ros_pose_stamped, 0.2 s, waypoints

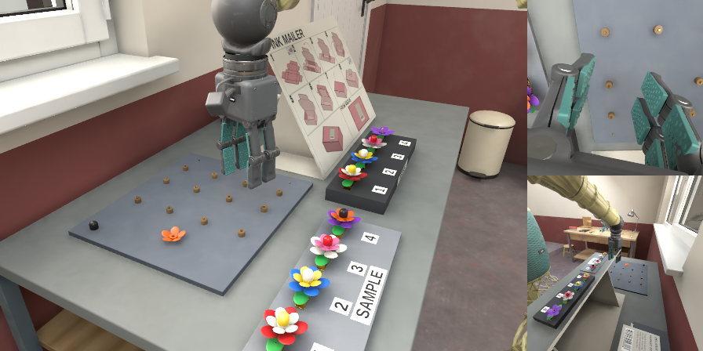R 706 -33 109, -1 0 -100, 79 -61 -1, 50. Base. Camera 594 529 404, 13 -87 -48, -99 -16 1
pose: {position: {x: 0.7061, y: -0.0330, z: 0.1090}, orientation: {x: -0.897, y: -0.441, z: 0.004, w: 0.002}}
gripper: {position: 0.0500}
base: {forward: 0.0000, left: 0.0000, turn_left: 0.000}

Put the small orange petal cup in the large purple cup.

pose: {position: {x: 0.7507, y: -0.0025, z: 0.1085}, orientation: {x: -0.907, y: -0.422, z: -0.001, w: 0.001}}
